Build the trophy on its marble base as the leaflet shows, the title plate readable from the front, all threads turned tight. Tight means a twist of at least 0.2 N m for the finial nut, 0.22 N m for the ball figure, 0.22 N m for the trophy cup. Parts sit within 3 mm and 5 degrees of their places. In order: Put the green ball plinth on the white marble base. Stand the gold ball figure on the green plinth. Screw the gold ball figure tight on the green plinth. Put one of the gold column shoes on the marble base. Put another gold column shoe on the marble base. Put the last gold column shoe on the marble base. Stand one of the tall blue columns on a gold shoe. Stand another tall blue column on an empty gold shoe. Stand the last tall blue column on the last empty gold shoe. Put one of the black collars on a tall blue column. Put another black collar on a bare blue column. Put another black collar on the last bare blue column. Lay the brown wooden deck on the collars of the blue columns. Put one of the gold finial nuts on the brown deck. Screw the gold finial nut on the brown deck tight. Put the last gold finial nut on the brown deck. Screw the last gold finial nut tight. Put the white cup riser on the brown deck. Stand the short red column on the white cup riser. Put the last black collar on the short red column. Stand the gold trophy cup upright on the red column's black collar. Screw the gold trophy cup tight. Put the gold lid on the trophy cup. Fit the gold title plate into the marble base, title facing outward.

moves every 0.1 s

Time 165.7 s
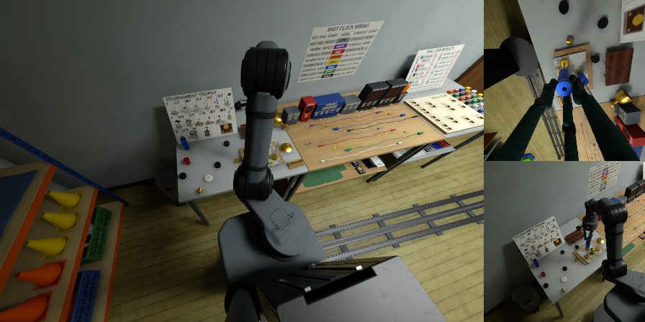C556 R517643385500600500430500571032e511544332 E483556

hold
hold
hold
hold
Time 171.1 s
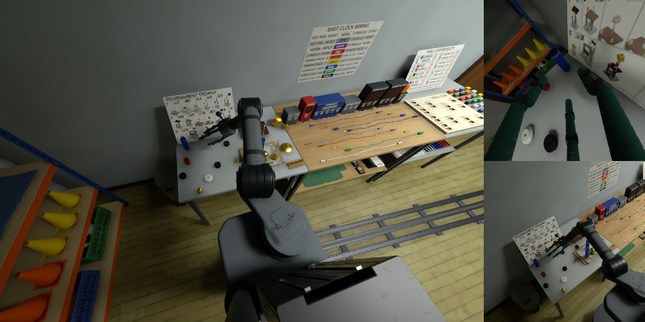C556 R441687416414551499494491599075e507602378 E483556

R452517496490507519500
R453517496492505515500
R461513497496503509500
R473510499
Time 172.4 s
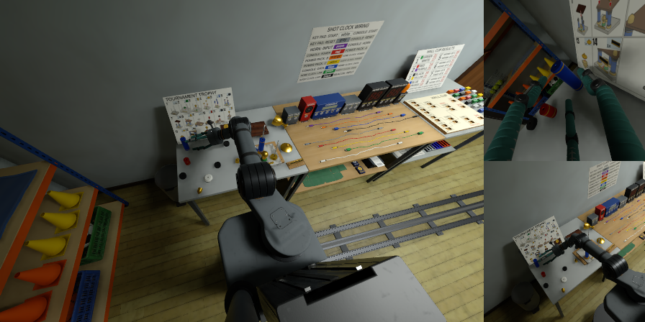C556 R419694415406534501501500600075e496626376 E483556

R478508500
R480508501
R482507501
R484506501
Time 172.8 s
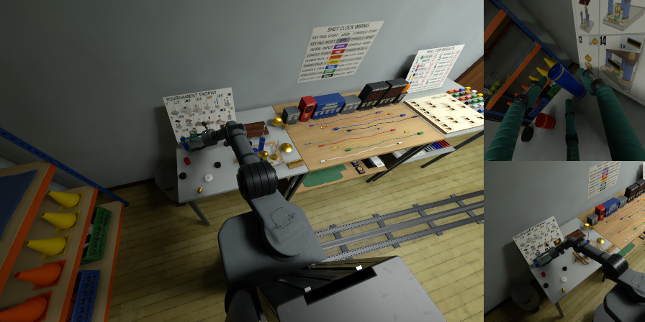C556 R411698415406534500500500600075e492633373 E483556

R487505500
R492503501
R497501501
hold
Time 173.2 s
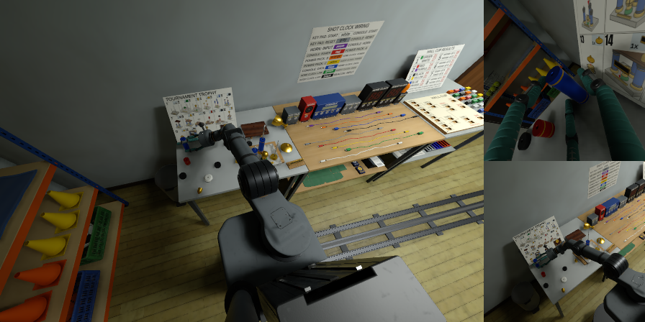C556 R407699415406534500500500600075e491637372 E483556

hold
R499500500500500500469
hold
hold
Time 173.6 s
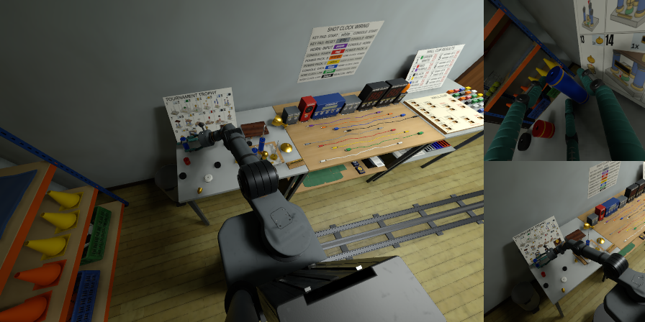C556 R406699415406534500500500600071e490637371 E483556

R501500501
hold
hold
hold
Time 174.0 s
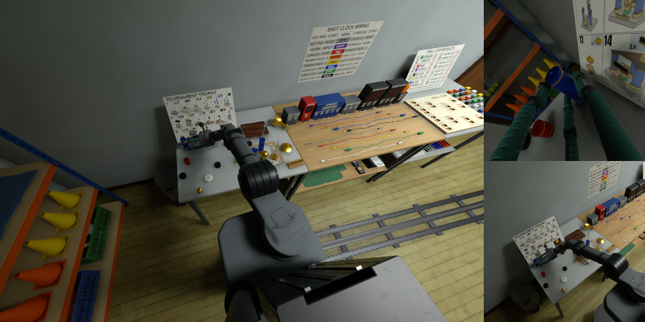C556 R407699415406534500500500600049e491637371 E483556

hold
R500500499500500500495
hold
R500500500
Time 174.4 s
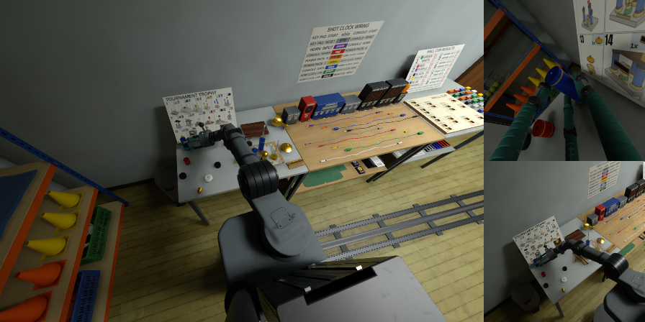C556 R407699415406534500500500600048e491636372 E483556

hold
hold
hold
hold
R500486500
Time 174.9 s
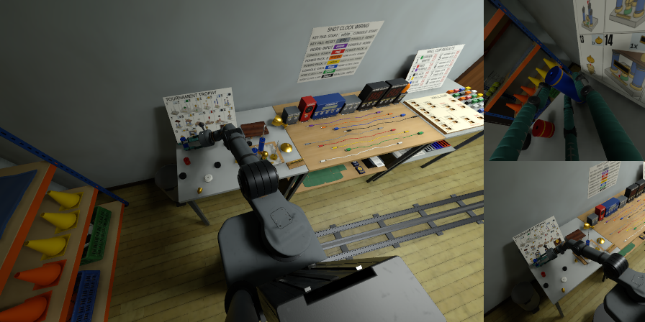C556 R407699415406534500500500600048e491637371 E483556

R500471500
R504458500
R511452500
R526457502
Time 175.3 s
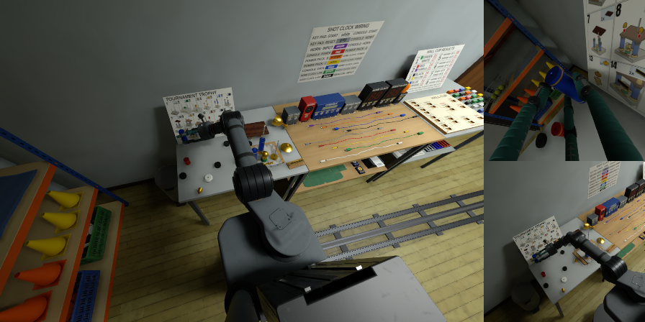C556 R410681416406535502502499600048e489616375 E483556

R540467504
R548473506
R550475506
R550476505
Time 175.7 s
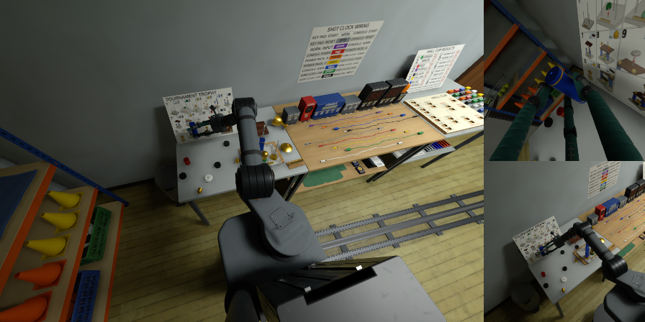C556 R430669418406534501501499600048e502602377 E483556

R550477505
R551477506
R551477506
R551477505
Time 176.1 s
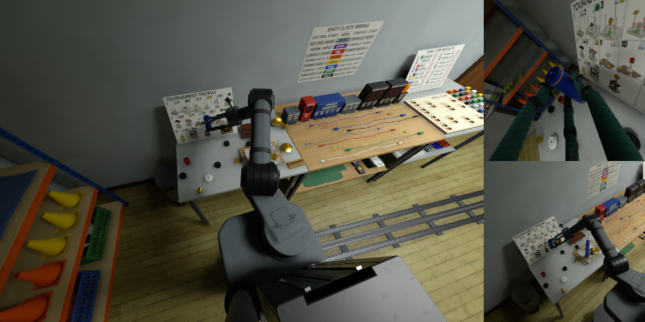C556 R452659420406534501501499600048e517593378 E483556

R550476504
R550476502
R551477498
R551479492e532488492
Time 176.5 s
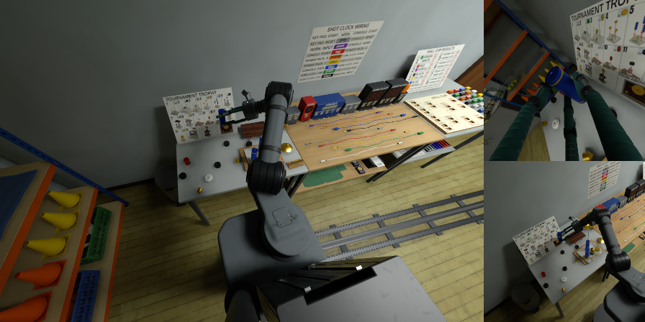C556 R474649420406534501501499600048e532586377 E483556

R550479487
R548480483
R549481481
R549481481
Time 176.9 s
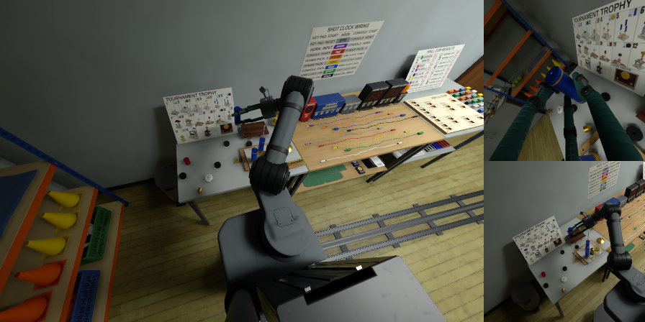C556 R495641413406534502501499600048e545579371 E483556

R549480480
R548480479
R548481479499499500500
R549481480
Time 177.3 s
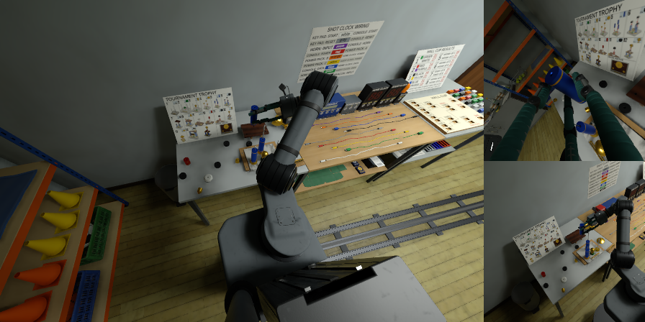C556 R515632405406535502502500600048e558572364 E483556

R549481480
R548481480
R548483480
R546492481
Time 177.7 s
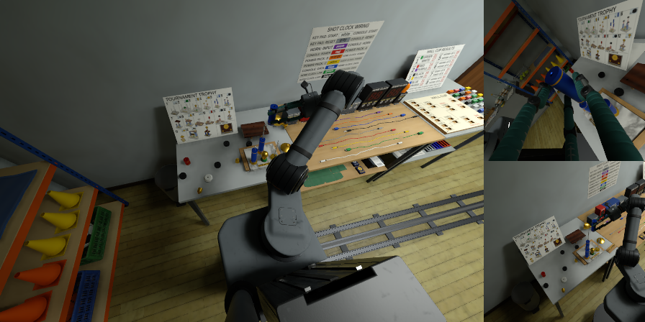C556 R536625396406535501501500600048e572568358 E483556

R542505483
R529523489
R515537495
R505543498
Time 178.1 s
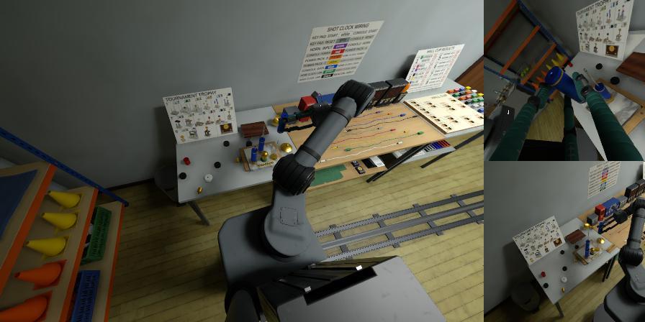C556 R547636392406533500500500600048e583575357 E483556

R501543499
R501537500
R501528500
R500515500
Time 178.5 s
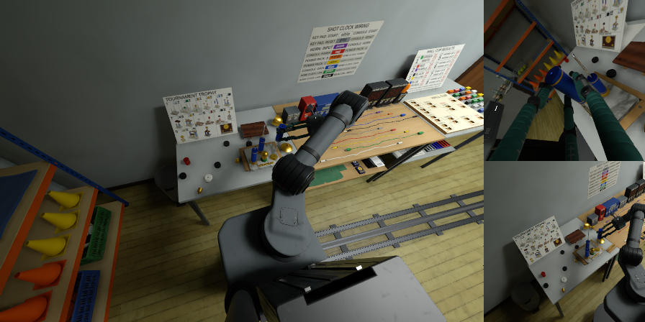C556 R547651392406533500500500600048e586586360 E483556

R499505500
hold
hold
hold
hold
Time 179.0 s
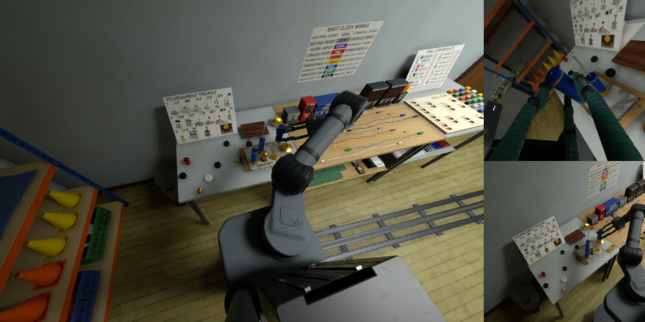C556 R547651392406534500501500600048e586586360 E483556

hold
R501501500
R502503501
R502504501
R501505500
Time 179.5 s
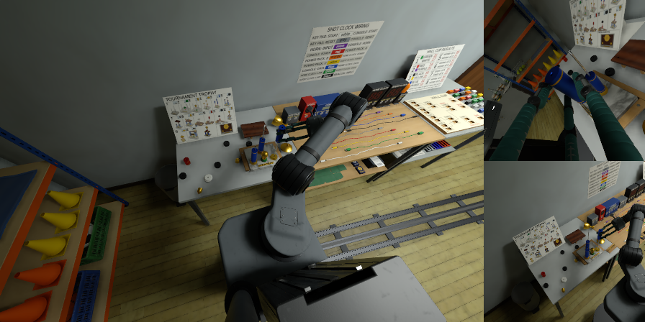C556 R547652392406534500500500600048e587587360 E483556

R501505500500500499500
R500505500
R500504500
hold
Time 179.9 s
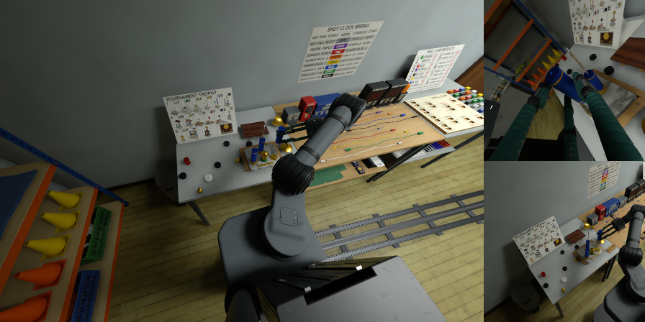C556 R548654392406535500500500600048e587588361 E483556

hold
hold
R500511500
R500522500
R500528500
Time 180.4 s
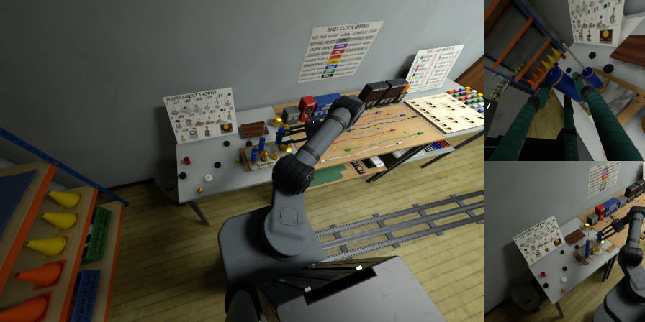C556 R548659392406534500500500600048e588592362 E483556

R500529500
R500529500
R501529500
R500530501
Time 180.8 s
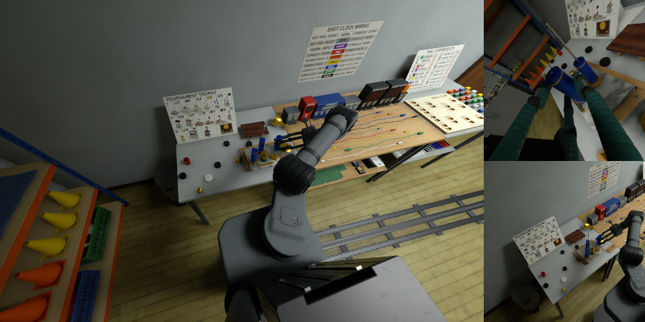C556 R548672392406534500500500600048e590603363 E483556

R500529501
R500527500
R500524500
R501519500
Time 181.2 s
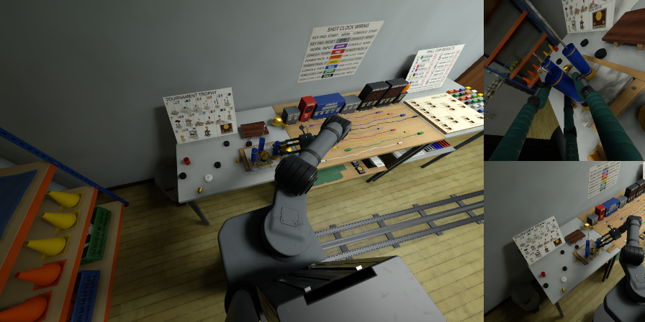C556 R547684392406534500500500600048e591614363 E483556

R500514500501501500514
R500508500
R500503500500500499500
hold
